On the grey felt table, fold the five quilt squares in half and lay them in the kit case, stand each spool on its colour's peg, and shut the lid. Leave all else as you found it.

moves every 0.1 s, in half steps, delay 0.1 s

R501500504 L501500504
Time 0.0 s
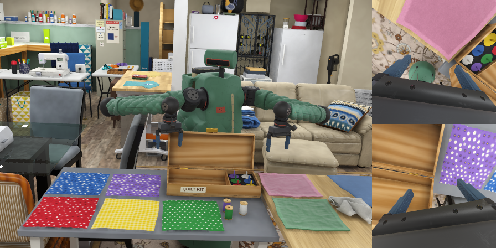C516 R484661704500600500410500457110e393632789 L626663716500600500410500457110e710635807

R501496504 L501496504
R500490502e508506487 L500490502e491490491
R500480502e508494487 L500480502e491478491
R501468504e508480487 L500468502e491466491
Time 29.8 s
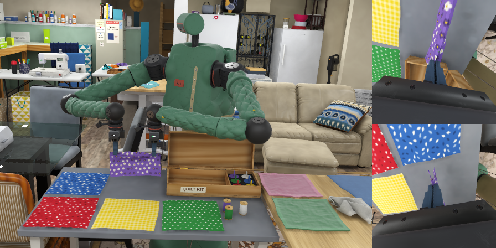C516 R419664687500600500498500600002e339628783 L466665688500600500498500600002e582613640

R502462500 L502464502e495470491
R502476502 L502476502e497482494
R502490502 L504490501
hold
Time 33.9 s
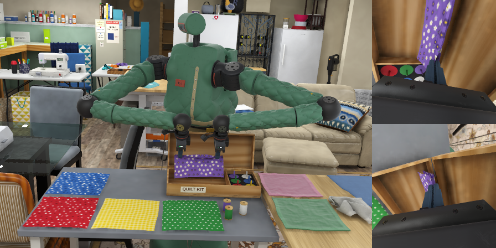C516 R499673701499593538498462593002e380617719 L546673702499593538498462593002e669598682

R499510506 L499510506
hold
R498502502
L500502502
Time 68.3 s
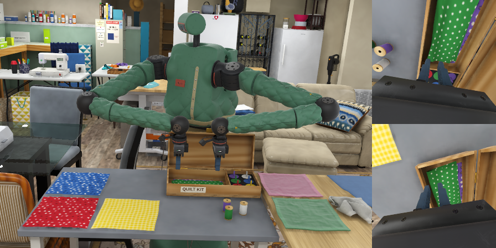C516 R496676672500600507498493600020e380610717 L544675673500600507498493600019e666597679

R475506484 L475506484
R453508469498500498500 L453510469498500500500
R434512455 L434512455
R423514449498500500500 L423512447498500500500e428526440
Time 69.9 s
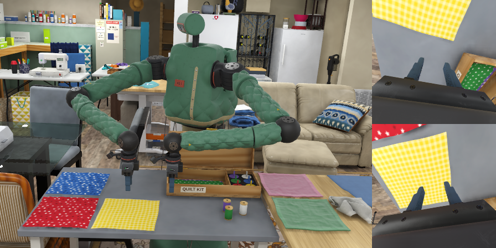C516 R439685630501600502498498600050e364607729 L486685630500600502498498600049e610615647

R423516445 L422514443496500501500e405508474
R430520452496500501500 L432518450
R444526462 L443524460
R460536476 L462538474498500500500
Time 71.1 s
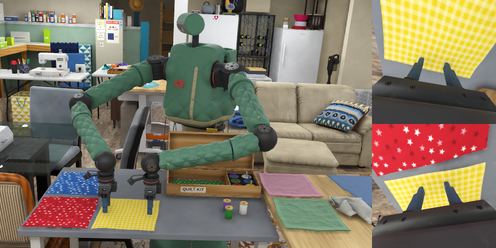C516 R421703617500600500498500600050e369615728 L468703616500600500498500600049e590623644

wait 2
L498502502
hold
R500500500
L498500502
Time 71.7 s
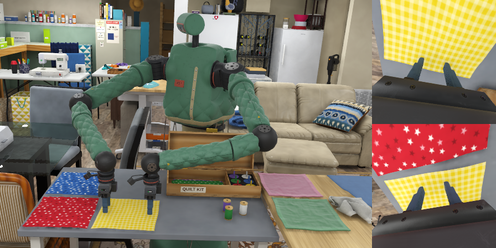C516 R421703617500600500498500600050e369615728 L468703616500600500498500600049e590623644

hold
hold
hold
R499506504 L500506502
R499510504 L500512502500500498500
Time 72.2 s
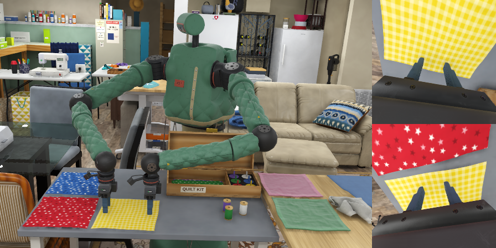C516 R421703616500600500498500600050e369615728 L468703616500600500498500600049e590624644

R499514504 L500516502
R501514504 L498514502
L498510502e486500498
hold
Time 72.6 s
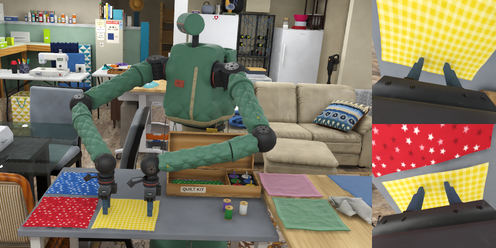C516 R421706617500600500498500600050e369616728 L468706616500600500498500600049e589624645

R498500502
L500500502
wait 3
L500498502
hold
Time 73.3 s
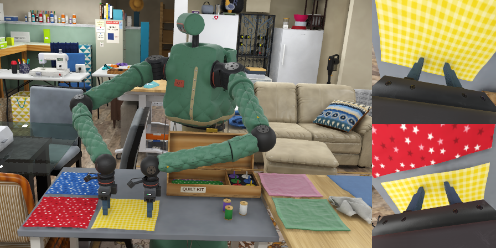C516 R421706617500600500498500600050e369616728 L468706616500600500498500600049e589624644

hold
hold
L500502502
R498504502 L500506502
R500508502 L500508502
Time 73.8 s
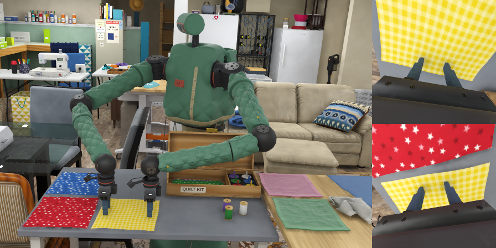C516 R421706617500600500498500600050e369616728 L469706616500600500498500600049e589624644

R501508504 L498508502
R501508504 L498506502
R498508502 L499506504
R498508502 L501508504
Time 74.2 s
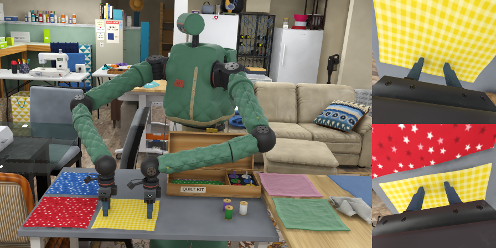C516 R421708617500600500498500600050e370617728 L468708616500600500498500600049e589625645

L500508502
R498508502 L500510502
R498510502
hold
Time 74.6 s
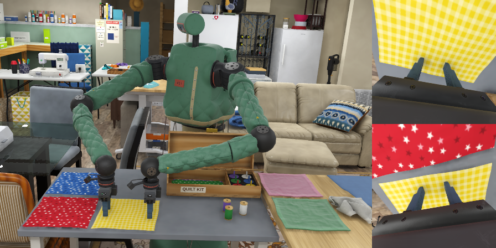C516 R421708617500600500498500600050e370617727 L468708616500600500498500600049e588625645

hold
R498508502500500500493 L500508502500500498493
hold
hold
hold
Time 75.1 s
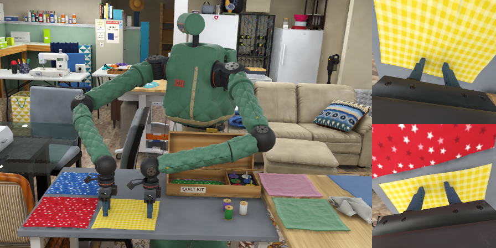C516 R421708617500600500498500600044e370617727 L468708616501600500498500600043e588625645

R499508504500500500494 L501506504500500500494
hold
hold
hold
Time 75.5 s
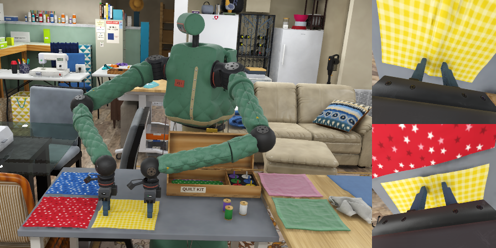C516 R421708617500600500498500600038e370617727 L468708616500600500498500600038e588625645

R499506504500500500494 L501508504500500500494
hold
R500508502 L501506504
hold
R499508504500500500494 L501506504500500498494
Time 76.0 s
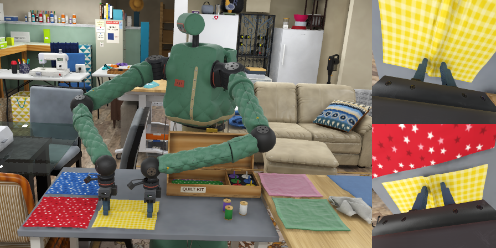C516 R421708617500600500498500600032e370617727 L468708616500600500498500600032e588625645

L501508504
R499508504
hold
R499508504500500500494 L501506504500500500494
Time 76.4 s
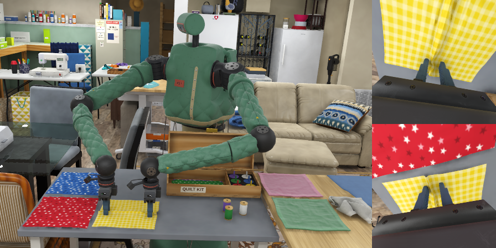C516 R421708617500600500498500600027e370617727 L468708616501600500498500600027e588625645

hold
hold
L501508504
R498508502500500500494 L501508504500500500494
hold
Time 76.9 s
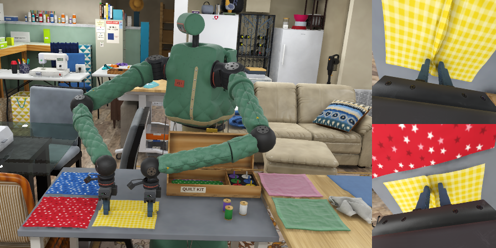C516 R421708617500600500498500600016e370617727 L468708616500600500498500600016e588625645

L500506502
hold
R499508504500500500492 L500508502500500498492
R499508504500500500492 L501508504500500498492
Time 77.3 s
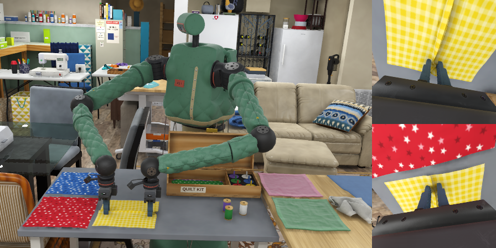C516 R421708616500600500497500600007e370617727 L468708616500600500498500600007e588625645

hold
L501506504
L501506504500500500500
L501508504500500500495
hold
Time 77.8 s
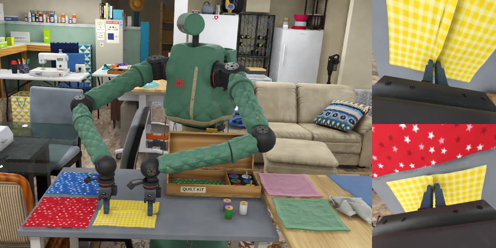C516 R421708616500600500497500600007e370617727 L468708616500600500498500600001e588625645

hold
L501506504
hold
L501508504
hold
hold
R499510504
L501506504
hold
R499508504 L501508504
hold
hold
R499508506500500500495
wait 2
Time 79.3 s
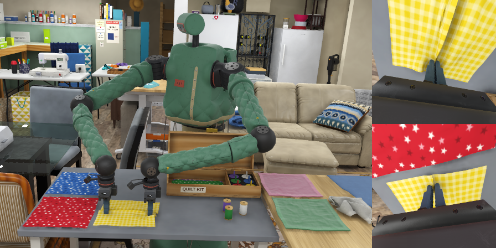C516 R421708616500600500497500600002e370617727 L468708616500600500498500600001e588625645

L501506504
R499510504
hold
R499508506 L501508504
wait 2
R499500506 L501500504
R499490504 L501488504
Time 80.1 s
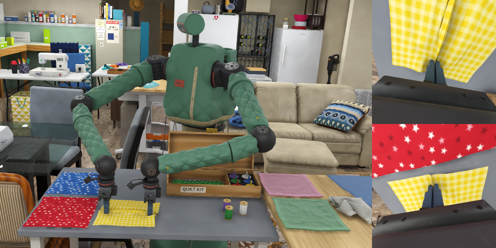C516 R421708617500600500497500600002e370617728 L468708616500600500498500600001e588625645

R499470504 L501468504
R501450504 L500450502
R501438504 L501440504
R500438502 L499438504
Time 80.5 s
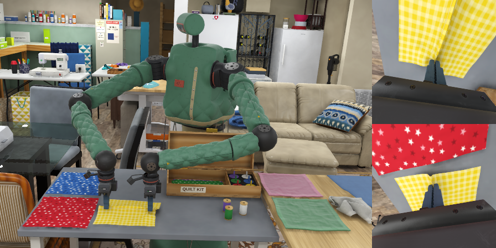C516 R421699617500600500497500600002e367613728 L468699616500600500498500600001e590621644

R498440502 L498440502
R498438502 L498440502e492472489
R498442502 L498442502e490472489
R498442502 L498440502e491474491
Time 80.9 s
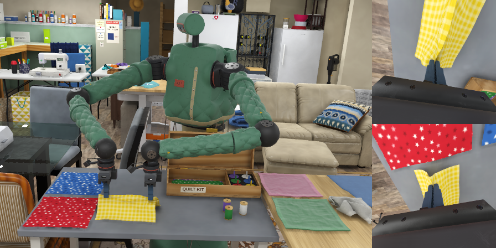C516 R421686617500600500497500600002e365607728 L468686616500600500498500600001e591616642

R498438502 L498438502e491476491
R501440504 L500438502e491476491
R500440502 L500438502e489478492
R500440502 L501440504e493476493
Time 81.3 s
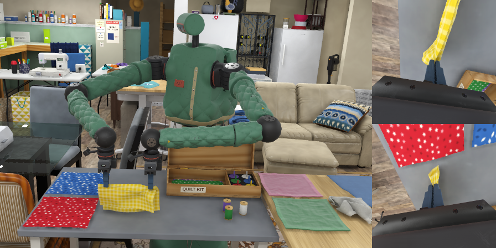C516 R421673616500600500497500600002e363600729 L468673616500600500498500600001e592610641

R503444506 L503444506
R505444507 L505446507
R512454514502502502500 L513454516502500500500
R524466525504502501500 L522466527
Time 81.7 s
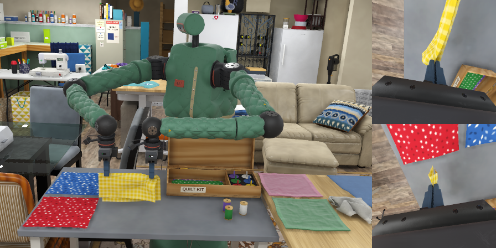C516 R423662618500600500498500600002e362595729 L470662617500600500498500600001e594605640

R540478536506500501500 L538480539506500501500
R548490547506500499500 L550490547508500501500
R555496552508500499500 L557496554508500499500
R557498554508500501500 L557498556508500499500e547498513
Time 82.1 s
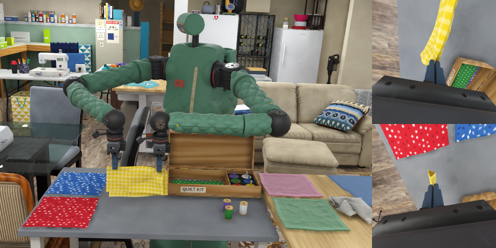C516 R432659626500600505498495600002e362594729 L480659626500600505498495600001e605605643

R559500556508500501500 L557500556508500499500e549498515
R559502556508500499500 L557500558508500501500e549498517
R557502556508500499500 L557500558508500501500
R557500554508500501500 L557500558508500499500
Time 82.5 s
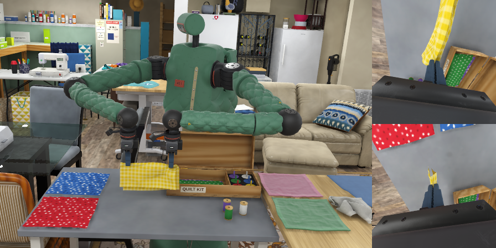C516 R444659637499599510498490599002e363595728 L492658637499600510498490600001e617604647

R561500555508500501500 L560500560508500499500
R561500555508500499500 L559500558508500499500
R557500556508500499500 L557500556508500499500
R555500554508500499500 L557500558508500499500
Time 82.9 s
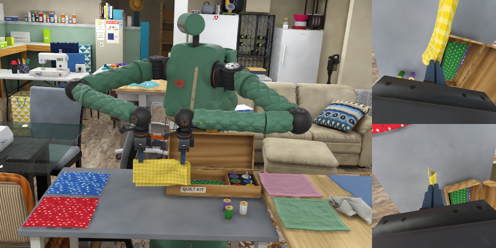C516 R457658648499599515498485599002e365596726 L504658649500599515498485599001e630604652

R557500556508500501500 L558500560508500501500e553488528
R557500558508500501500 L558500560508500501500
R557500558508500501500 L556500560510500500500
R554502561508500499500 L554502561510500498500
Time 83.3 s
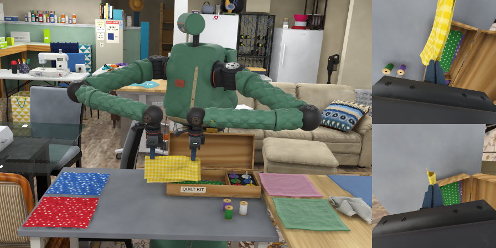C516 R469658659499598521498479598002e369598723 L516658661499598521498479598001e642602660

R552502563510500498500 L550502563510500498500
R550502565510500498500 L548500565508500499500
R551502567510500500500e522506483 L551502567510500500500
R549502567508500501500 L551502567510500500500
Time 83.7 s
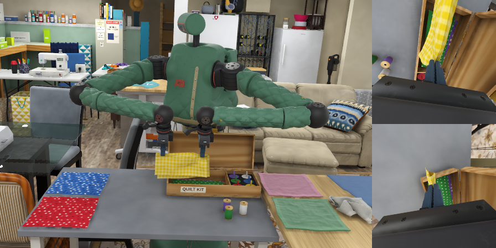C516 R481659672499596527498473596002e372600720 L527658674500596527498473596001e653600667

R548502565508500501500 L550502565510500500500
R551504567510500500500 L549502567508500499500
R548504565510500500500 L548502565510500498500
R546504564510500498500 L546504564510500500500
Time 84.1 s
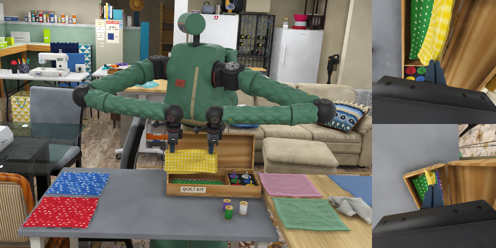C516 R491659686498594533498467594002e376603718 L538659687500594533498467594001e663597676

R539510559508500499500 L539510559508500501500
R530516550506500499500 L530516552506500499500
R518526540 L518526540
R511534533502500500500 L511534533502500500500
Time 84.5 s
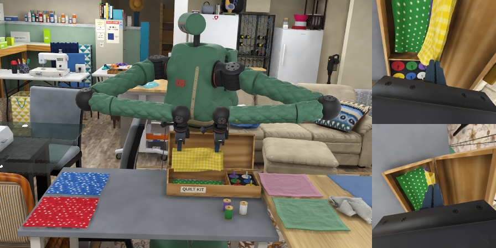C516 R498662696499593537498463593002e379607716 L545662697499593537498463593001e669595682

R504540528 L504540526e500500500
R499538522 L501538522e495502497
R498530516 L498528516e495508497
R500518512 L500518512
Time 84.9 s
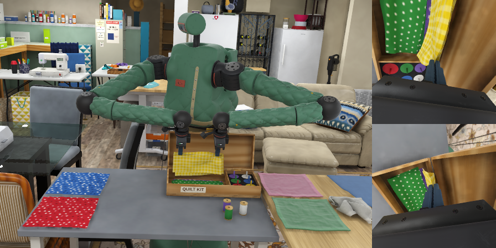C516 R499669700499593538498462593002e379612718 L545669701499593538498462593001e669597682

R499508508 L499510508
R499504504
hold
hold
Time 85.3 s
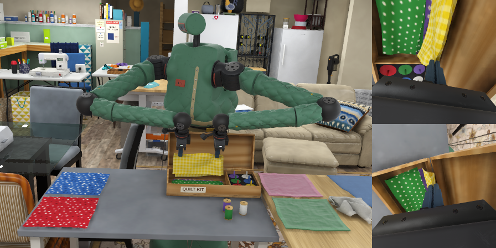C516 R499670701499593538498462593002e379612718 L545670702499593538498462593001e669597682

hold
hold
hold
hold
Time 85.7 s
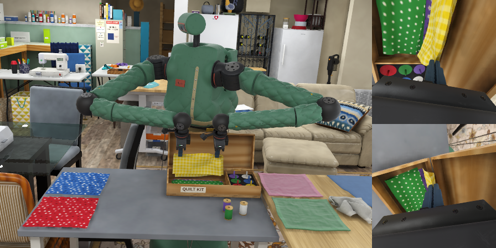C516 R499670701499593538498462593002e379612718 L545670702499593537498462593001e669597682

hold
R498504502 L500504502
R498508500 L500508500
R500516500 L498516498
R500522498 L497522496
R499524496 L499526494
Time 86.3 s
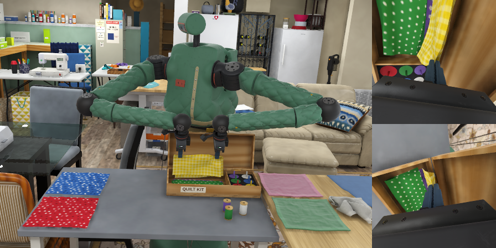C516 R499673700499593538498462593002e380614718 L545673701499593537498463593001e669598682

R499526494 L499528494
R499526494 L499526494
R499526492 L499524492
R498524490 L498524490498502500500
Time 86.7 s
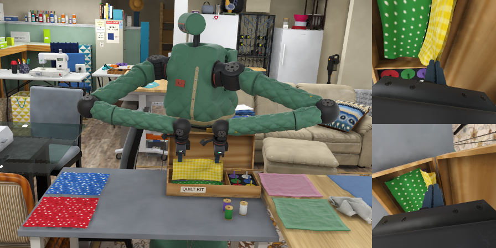C516 R498678698499593538498462593002e381616718 L545678699499593538498462593001e668600682

R500522486498500500500 L500524488
R500520484496500501500 L500522486498500500500
R500520484 L499520482
R500520484496500499500 L499520482496500501500
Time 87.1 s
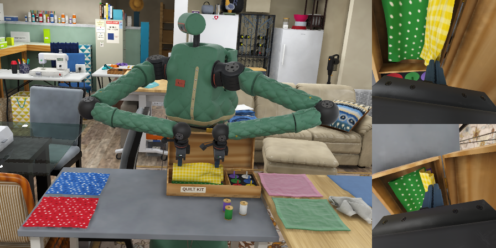C516 R498682695499593536498464593002e382618718 L545683696499593537498463593001e667601681

R499520482 L499520482
R499520482496500501500 L499518482496500499500
R499520482 L499518482
R499520482496500501500 L500520484496500501500
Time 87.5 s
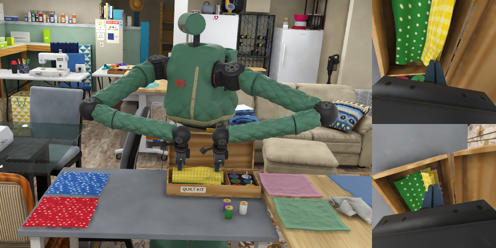C516 R499686690499594534498466594002e383619718 L545686691500594534498466594001e666602681

R500520484496500499500 L499520482496500501500
R501520482496500499500 L501520482496500499500
R499518482496500499500 L499518482496500499500
R499518482496500501500 L499518482494500501500
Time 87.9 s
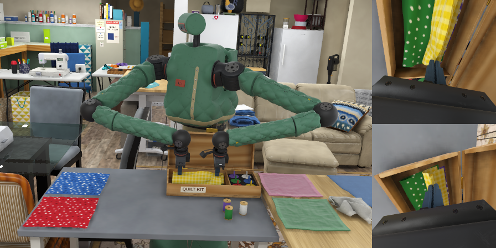C516 R499690686499595532498468595002e384620717 L546690687500595532498468595001e666604680

R499520480494500501500 L499518480494500501500
R501518480494500499500 L501518480494500499500
R501516480494500499500 L499518480494500499500
R501516480492500499500 L499516480494500499500
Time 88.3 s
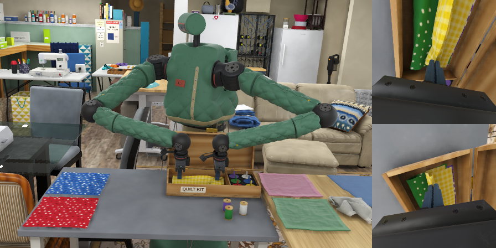C516 R499694681499596528498472596002e386621717 L546694682500596528498472596001e665605680

R499516478492500501500 L501516478492500499500
R499514478492500499500 L501514478490500500500
R501510478492500499500 L501512480492500501500
R500508484492500499500 L500508484494500501500
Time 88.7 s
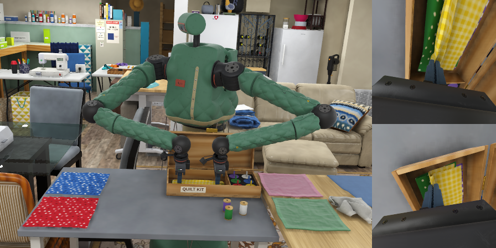C516 R499697676500597523498477597002e387621716 L546697677500597523498477597001e665605680

R498506490 L500506490496500501500
hold
hold
L498500502
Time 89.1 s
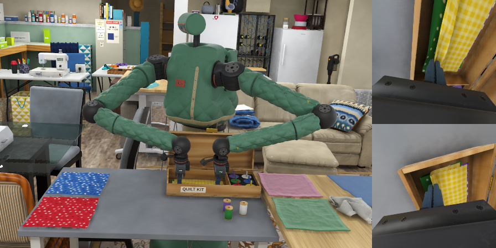C516 R499697675500598521498479598002e387621716 L546697676499598521498479598001e665605680

hold
R500500500498500500500 L498500500498500498500
R500500498496500501500 L500500498496500499500
R499500494492500499500 L499500496492500499500
R501502492490500500500 L501500494490498500500e497494496
R501502494490500500500 L501500494490498500500
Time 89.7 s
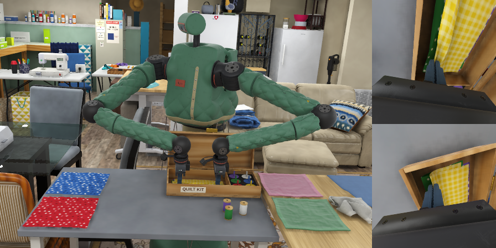C516 R499697673500598518498482598002e386621716 L546697675500598518498482598001e665605680

R500500498 L499500496494500499500
R498500500496500501500
L498502502
hold
